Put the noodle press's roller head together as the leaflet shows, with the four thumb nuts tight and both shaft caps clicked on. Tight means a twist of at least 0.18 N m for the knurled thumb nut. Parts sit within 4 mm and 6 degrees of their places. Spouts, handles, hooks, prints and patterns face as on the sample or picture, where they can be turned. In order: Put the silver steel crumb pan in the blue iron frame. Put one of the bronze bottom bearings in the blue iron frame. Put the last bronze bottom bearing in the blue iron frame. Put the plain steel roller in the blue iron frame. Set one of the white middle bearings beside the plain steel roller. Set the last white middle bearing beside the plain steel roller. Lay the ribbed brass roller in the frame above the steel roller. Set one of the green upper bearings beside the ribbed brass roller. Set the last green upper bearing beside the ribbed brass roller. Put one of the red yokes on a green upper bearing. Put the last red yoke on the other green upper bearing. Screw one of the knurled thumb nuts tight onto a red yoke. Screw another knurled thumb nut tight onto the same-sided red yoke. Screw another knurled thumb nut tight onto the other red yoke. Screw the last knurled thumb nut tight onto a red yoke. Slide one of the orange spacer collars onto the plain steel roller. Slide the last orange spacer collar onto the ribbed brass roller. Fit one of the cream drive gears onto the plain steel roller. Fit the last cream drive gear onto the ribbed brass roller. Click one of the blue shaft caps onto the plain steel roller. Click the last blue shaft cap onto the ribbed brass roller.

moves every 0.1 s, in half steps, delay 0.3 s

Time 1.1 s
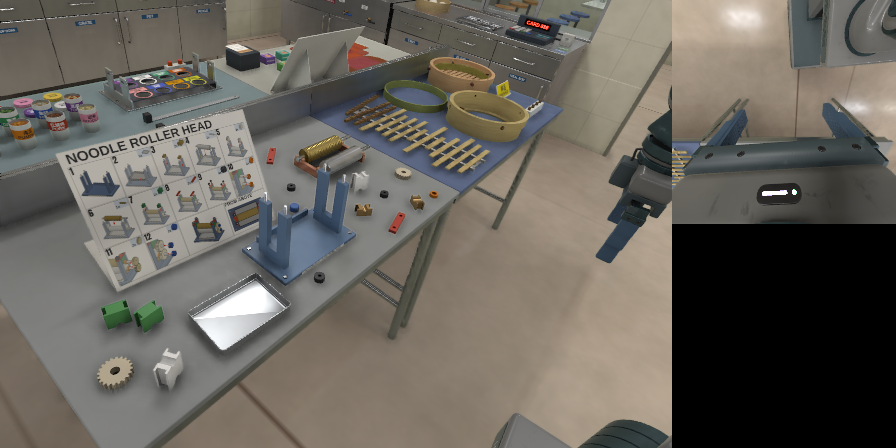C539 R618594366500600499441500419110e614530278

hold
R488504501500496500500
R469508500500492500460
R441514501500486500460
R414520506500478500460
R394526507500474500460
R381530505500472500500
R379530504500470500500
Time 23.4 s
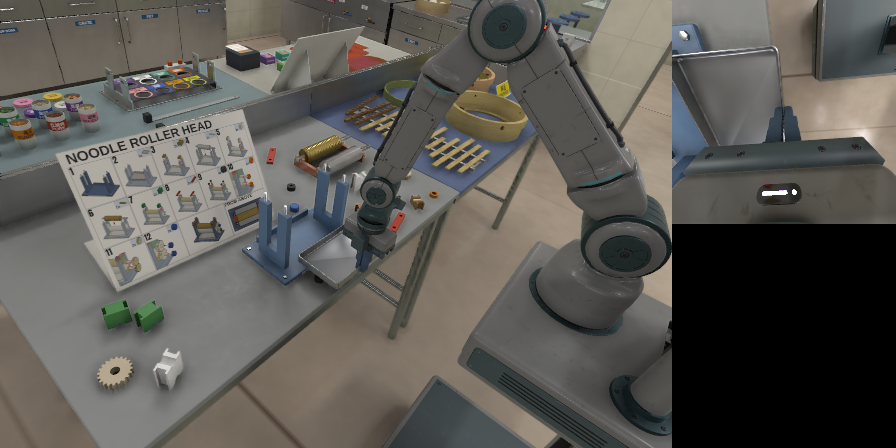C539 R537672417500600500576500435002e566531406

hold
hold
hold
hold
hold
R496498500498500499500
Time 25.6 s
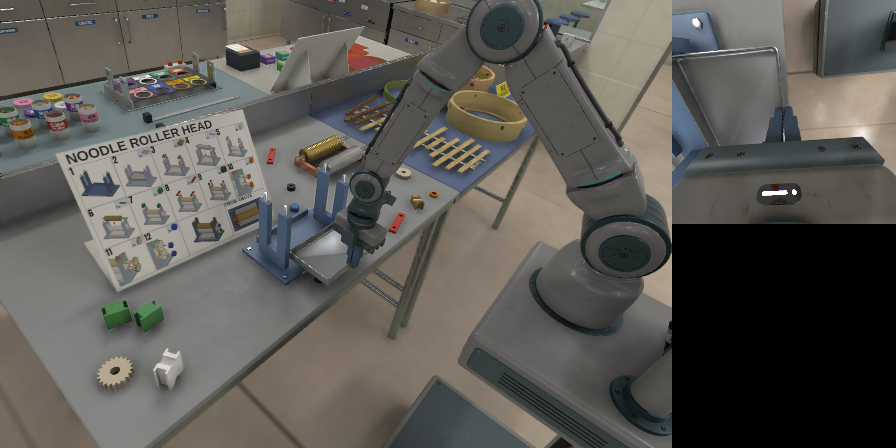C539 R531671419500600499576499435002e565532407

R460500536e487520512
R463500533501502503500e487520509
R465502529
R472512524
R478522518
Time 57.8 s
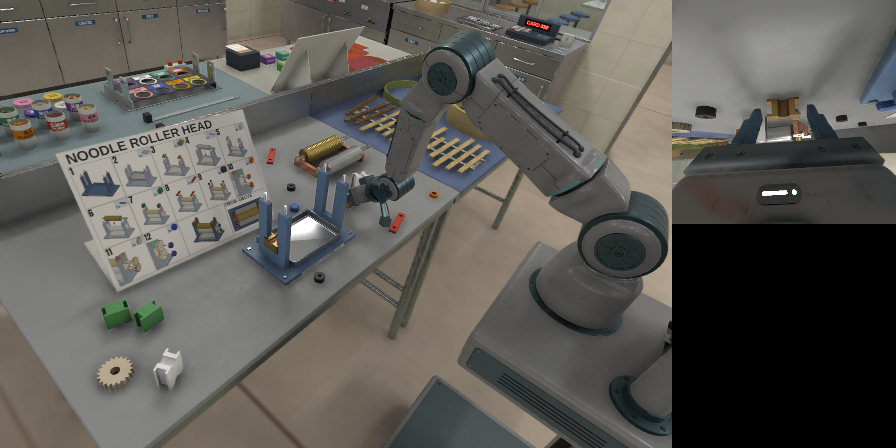C539 R535679494466571562412500452064e558556425

R501500498500500500460
R501500498500500500460
R500500500500500500460
R500500500500500500490
R500500500500500500490
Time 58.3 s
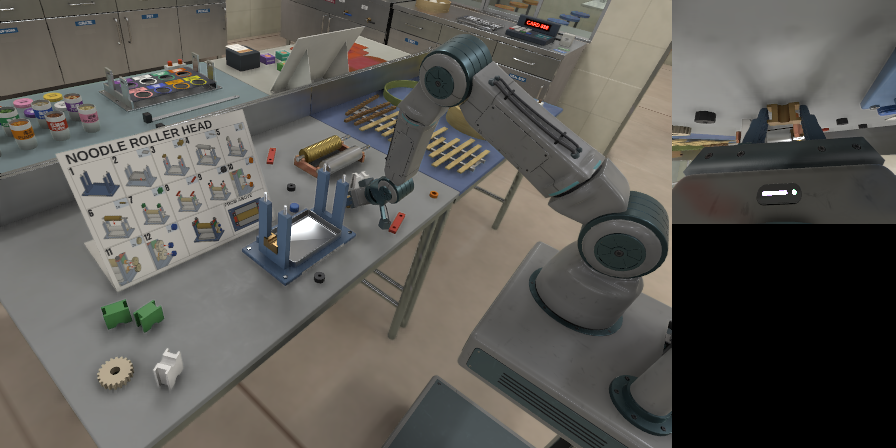C539 R535680493466571562412500452044e558556425

R500500500500500500490
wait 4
R500482500
R500466500497500501500
R499464497481504506500
R499472493462508512500
R501474494450510515500
R504474493446514513500
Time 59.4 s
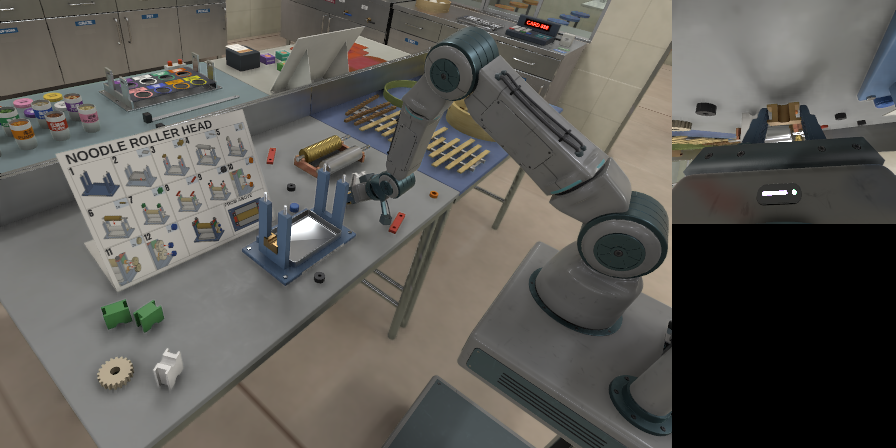C539 R534675493466574558412496453044e563550426

R506472492443516511500
R511474492440516508500
R519476494438518507500
R527486491434520502500
R532494489429520498500
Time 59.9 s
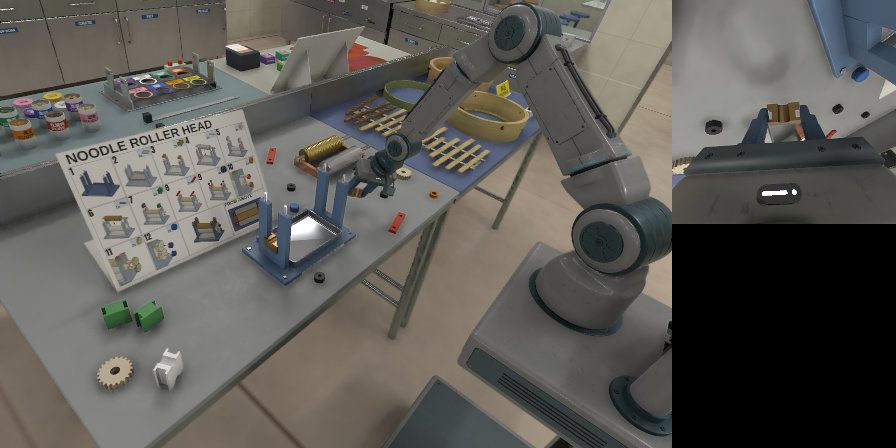C539 R535669490462590521409468476044e597544447

R530506489428522492500
R526518489430522487500
R515526488430520483500
R507528486433518477500
R505526487441514475500
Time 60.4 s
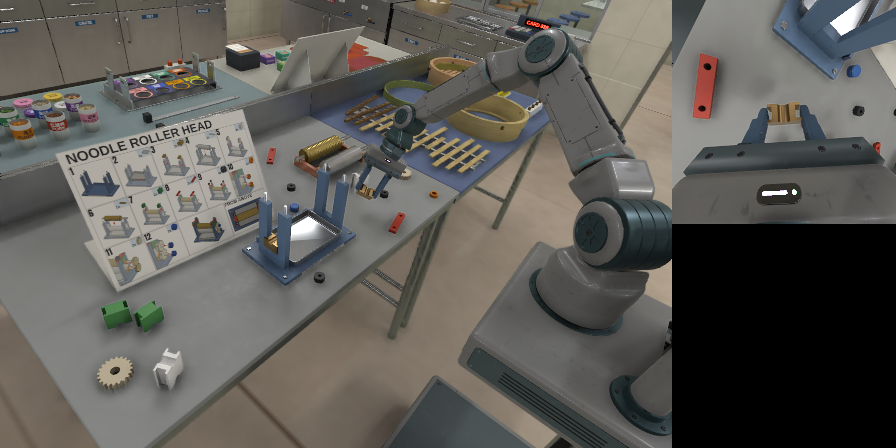C539 R543669487465589470406469517044e614560461

R504524488453510478500
R503526495473506486500
R501526498491502495500
R501516498
hold
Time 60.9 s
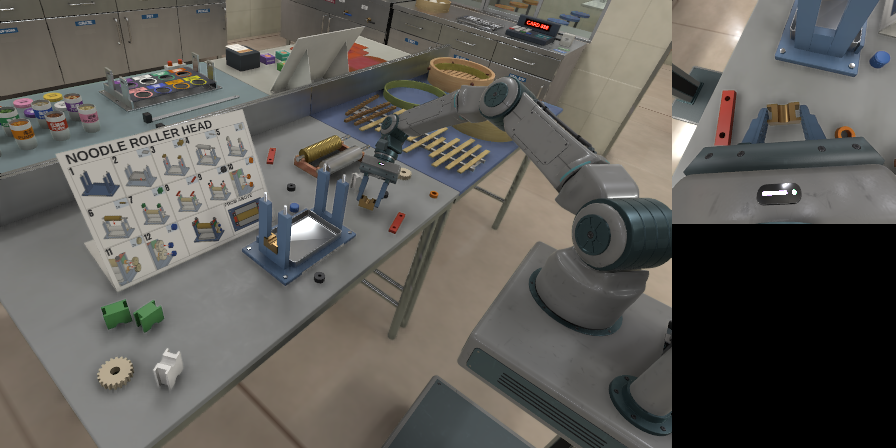C539 R544676485474571435407499536044e606583465

hold
R502500501
R502504501
R500506500
R500508500500500500520
hold
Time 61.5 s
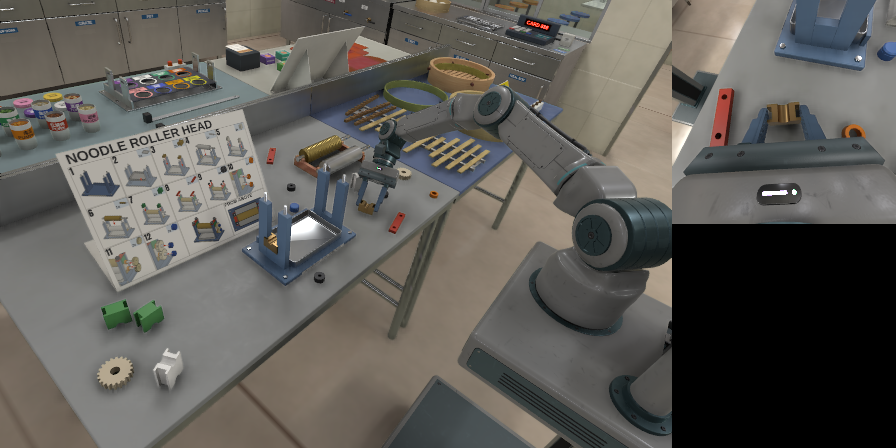C539 R544679484474571434407501537044e604588465

hold
hold
hold
hold
R500482500e510490503
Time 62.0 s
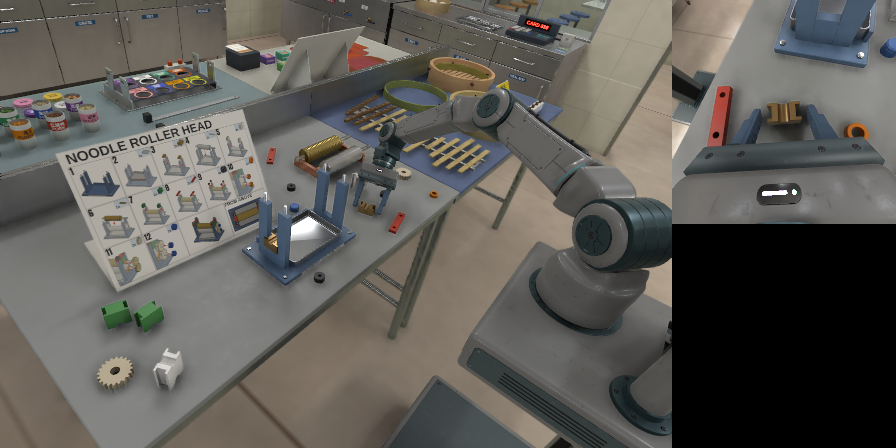C539 R545681484474571434407501537064e604589465

R500466500
R499460502507496508500
R497466501515488514491
R498472504529480526500
R497478505540472536500
R498480508545466539500
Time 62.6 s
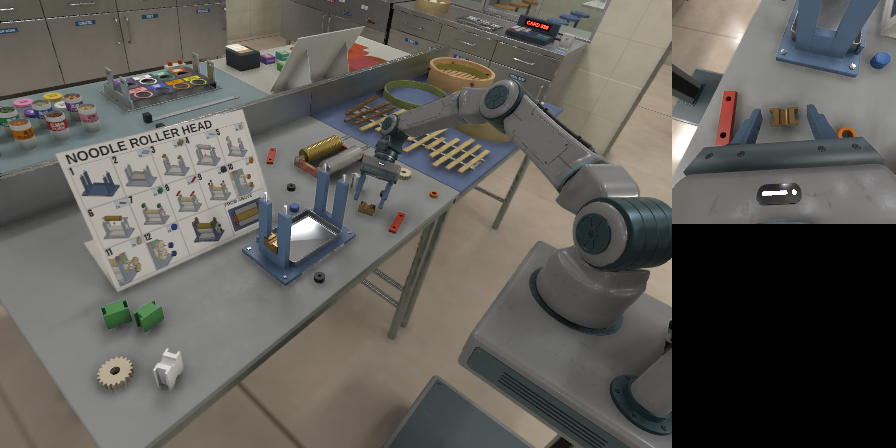C539 R544674485473572436406496534064e606584466

R498482508549462536500
R498480508554460532500
R499480506554460530500
R501484503554458525500e542458488
R504490497554458521500
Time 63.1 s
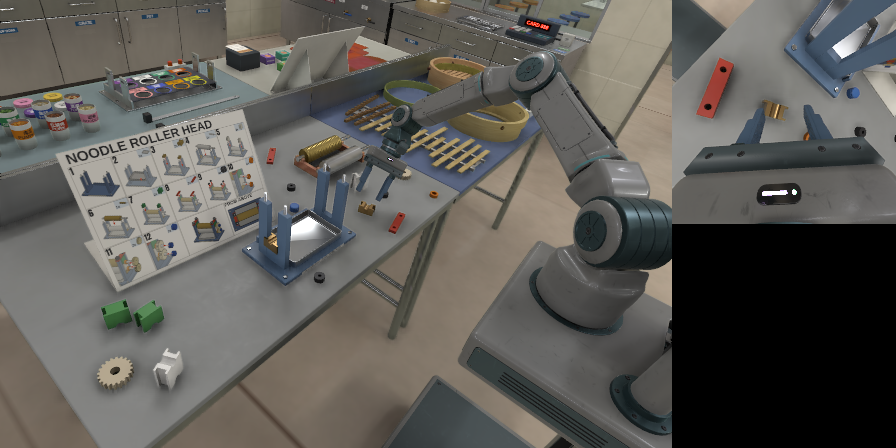C539 R544668486464584459409459496055e617568464

R508494493554458516500
R509498491556458513500
R509500491558458509500
R509500491557458507500
R507504495553462502500
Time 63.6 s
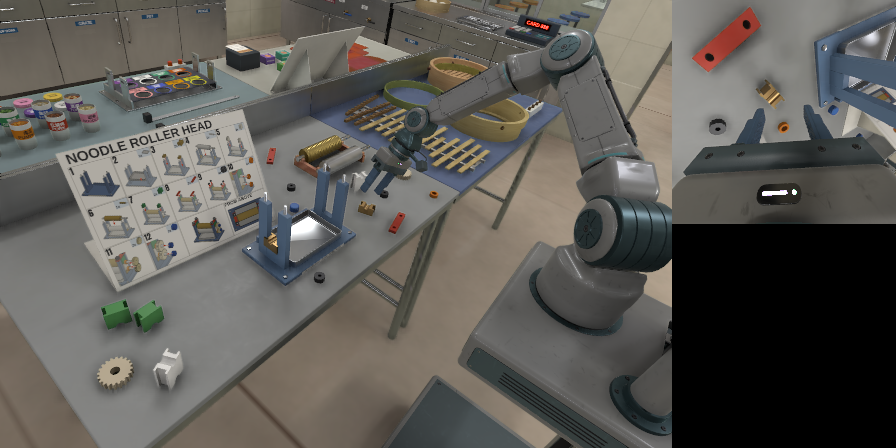C539 R545665486457590489431460439055e627556460

R504510497546468498500
R500516500530478497500
R499516502514488498500
R503512504505496498500
hold
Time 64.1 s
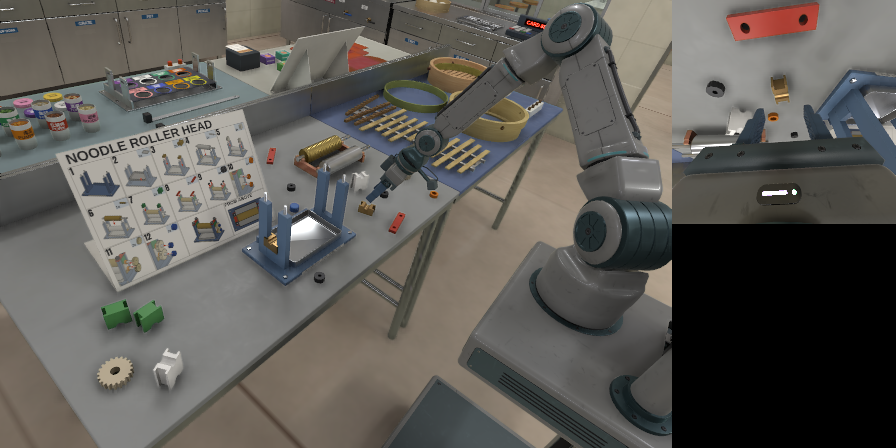C539 R546667484454587516460496408055e619543452

hold
hold
hold
hold
hold
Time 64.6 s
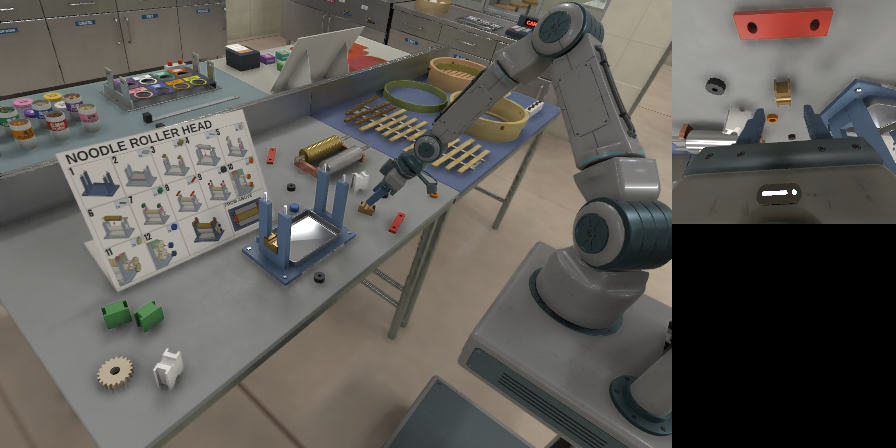C539 R547669484454587518463500407055e614543451

R500512500
R501528498
R501540498
R502546501
R500540500
R500528500500502500500
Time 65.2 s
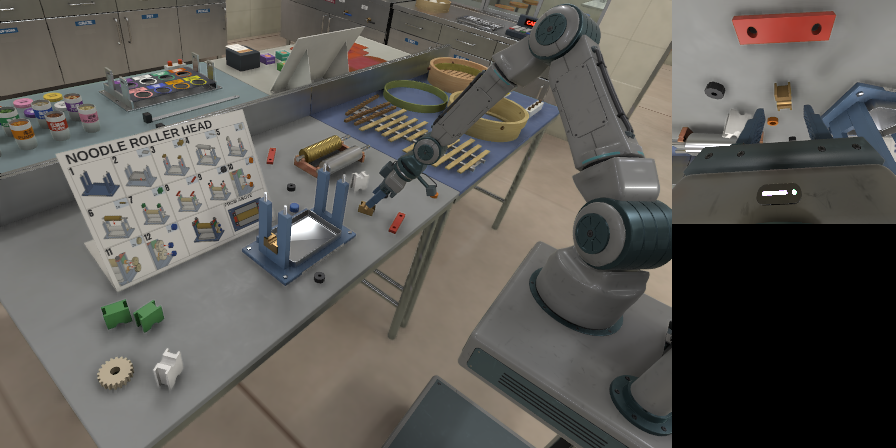C539 R547673484454587518463500407055e611546453

R500512500
hold
hold
R500500500500500500460
R498500499500500500460
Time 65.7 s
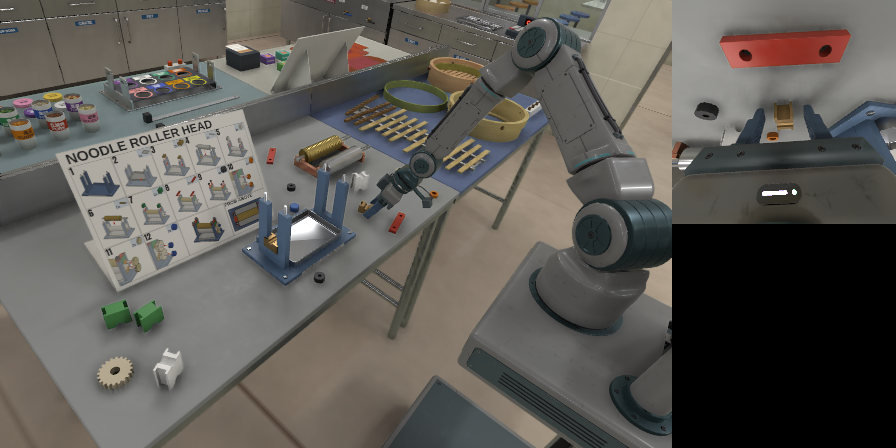C539 R547680484454587518463500407055e608550455

R500500500500500500460
hold
hold
hold
R500482500
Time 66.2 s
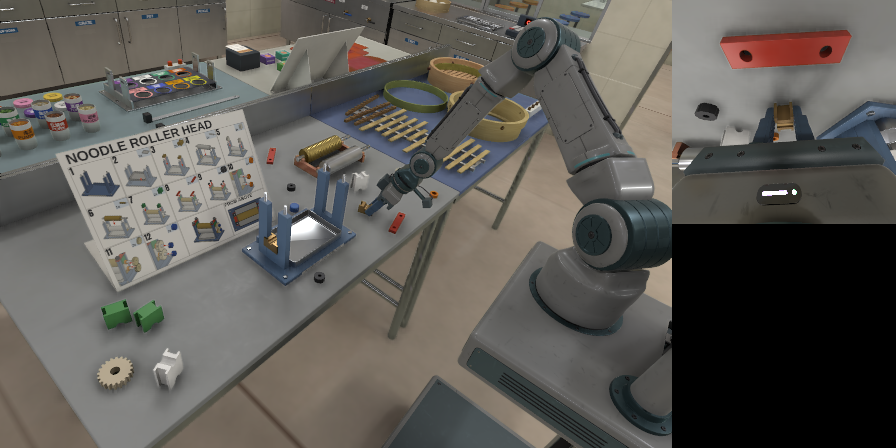C539 R547681484454587518463500407025e608550455

R500462500
R500436500500506500500
R498414499500510500500
R492396494500514500500
R484390487500516500500
R467396472500516500500
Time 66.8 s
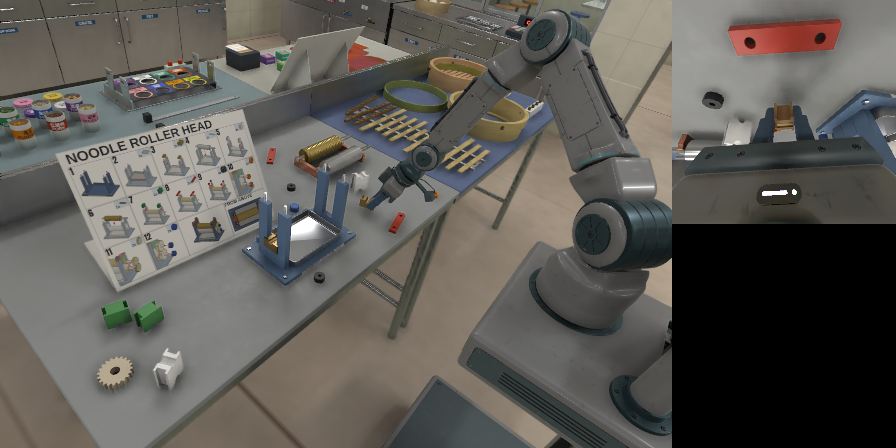C539 R547673485455587519461500408025e610544452

R449406459500516500500
R437418448500516500500
R429430442500514500500
R424438437500516500500
R423448439500516500500
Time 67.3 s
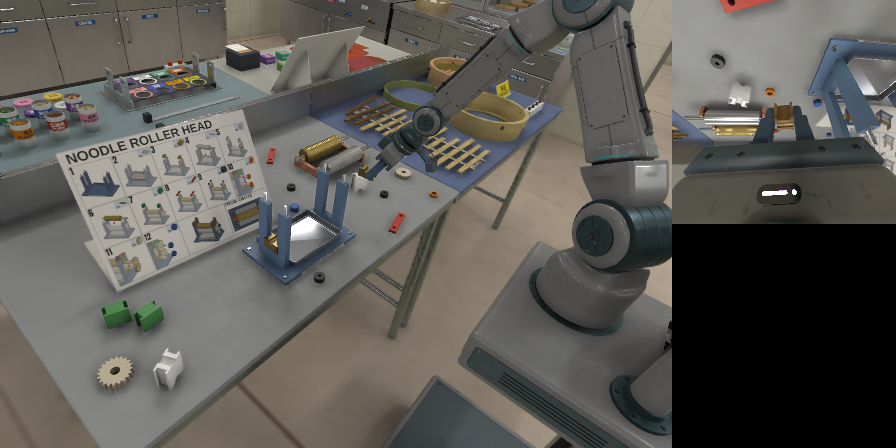C539 R540645479458587526448500415025e607524433

R437476448502514501500
R455508464501510503500
R478528482501506503500
R496532496500502500500
R500520500
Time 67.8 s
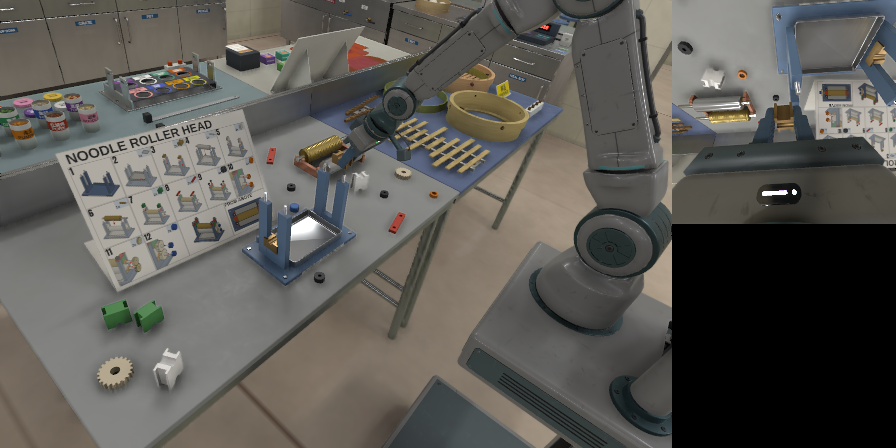C539 R521631464463587532436500423025e590515409

hold
hold
hold
R501498498
hold
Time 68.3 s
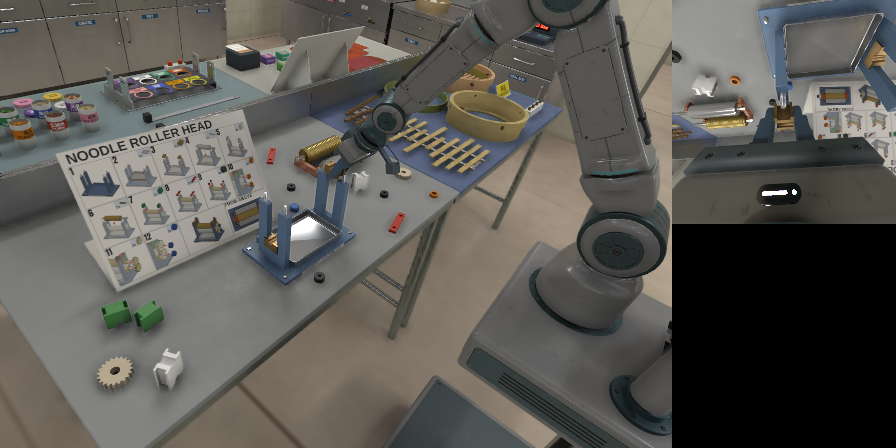C539 R518637462463587533434500425025e584518407

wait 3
R501504498502500501507
R501508498
R499512497500498500500
R500514500
R500522500
R500530500501500503500
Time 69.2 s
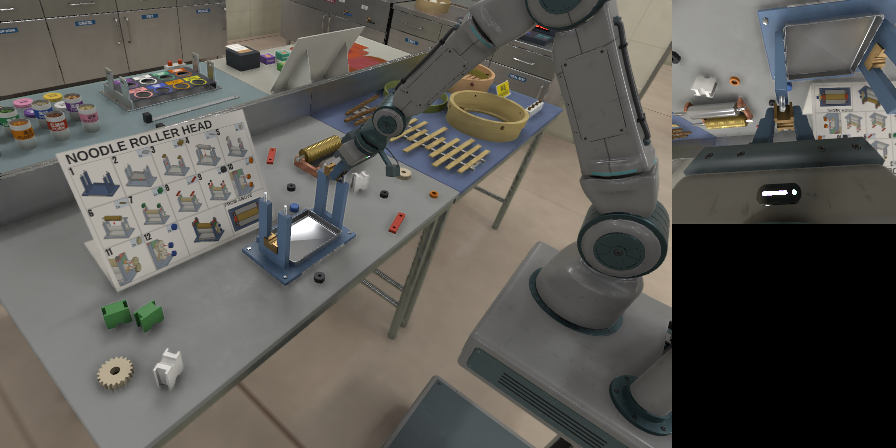C539 R518638461463587533434500425025e583518407

R500532500510500512500
R499526502520500523500
R498520499524500528500e437528452
R498520499524500528500
R499520502524500528500
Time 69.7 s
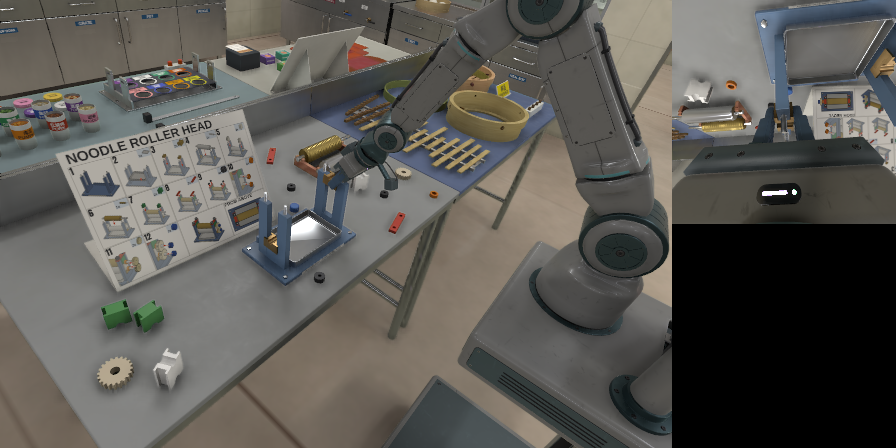C539 R518646462457583537435500424025e577522407

R499520502524500528500
R500526500520500523500
R503536499512500515500
R503544499505500507500
R503548499
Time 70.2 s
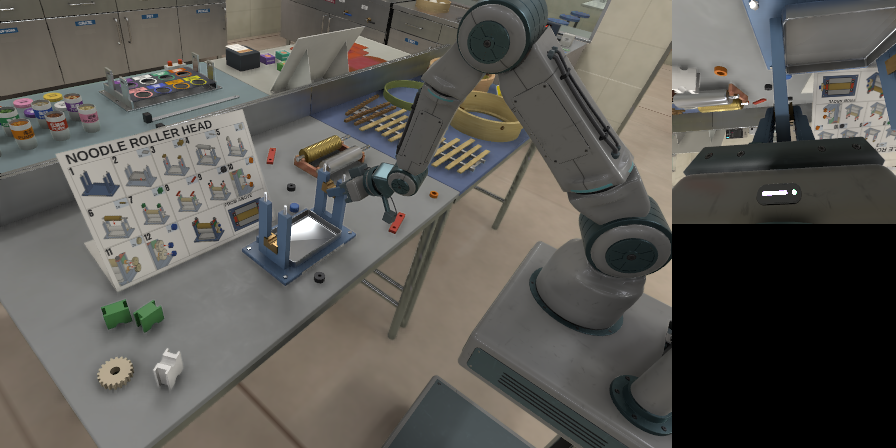C539 R517652462438556554435500424025e559536400

R501550498
R501548498
R503538499
R503528499
R503514499
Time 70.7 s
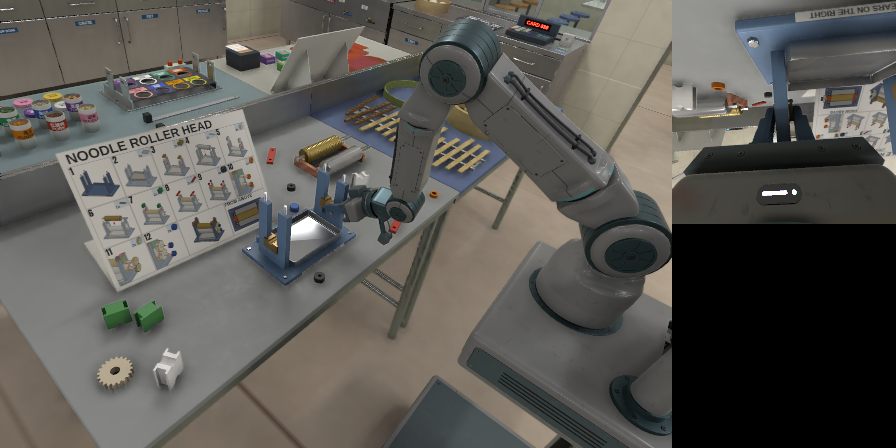C539 R517663462436553556435500424025e552547403

hold
hold
R501508498499500497512
hold
R500504500
hold
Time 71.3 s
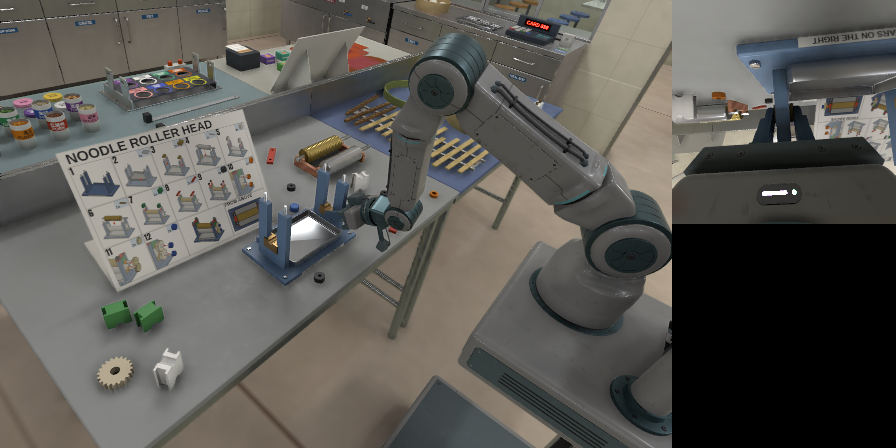C539 R517667462435552556435500424025e549552405

hold
hold
R504482497
R507460495
R509440491e527444478
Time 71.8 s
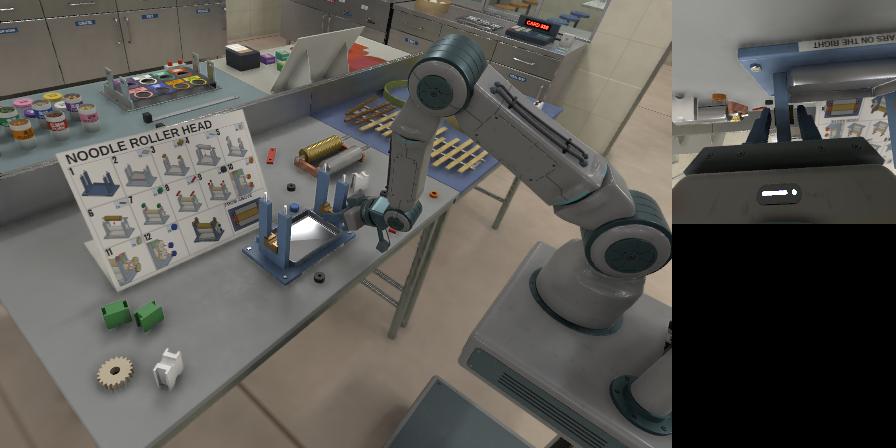C539 R517668462436553556435501424037e549553405

R512428490e536434473
R512424490
R512424490
R512424490
R513422493497502501500
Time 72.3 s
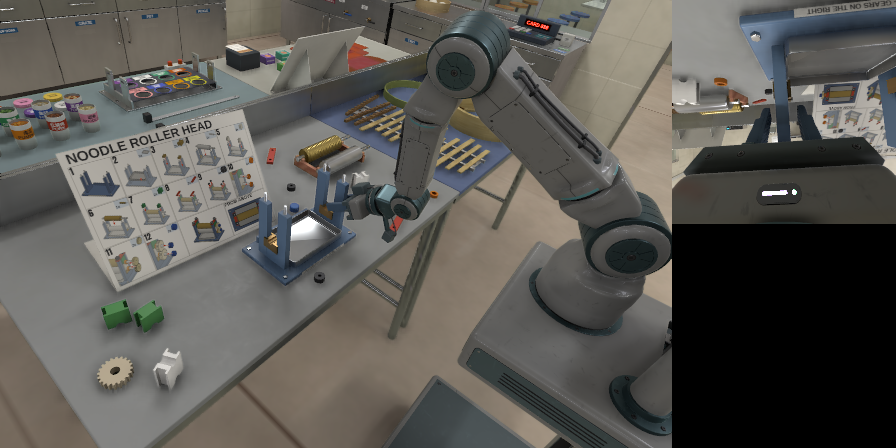C539 R520654460436553556435501424037e557537400

R515422501488506501500
R517430515475512501540
R514464547462522501540
R505498579453530499540e544490558
R501516590453532499510e534508578
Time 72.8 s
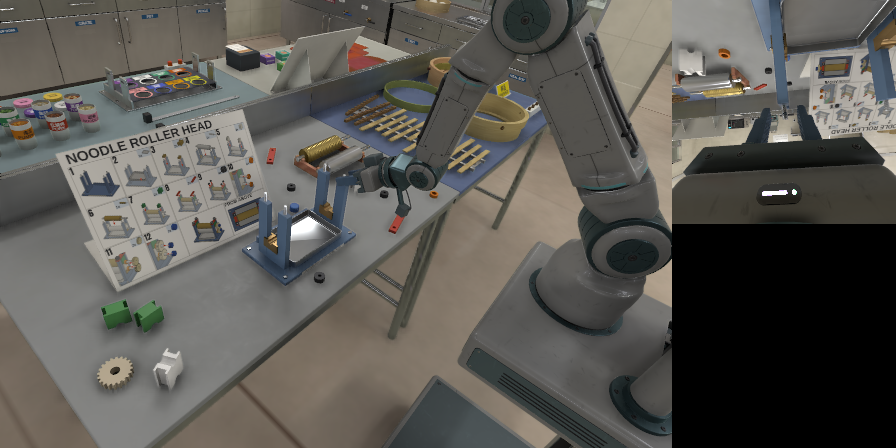C539 R523635458437555555433498426037e572522395

R508518582458530499500
R512518573463530497500
R516518575464532495500
R526520581460538495500
R543520584458542494500
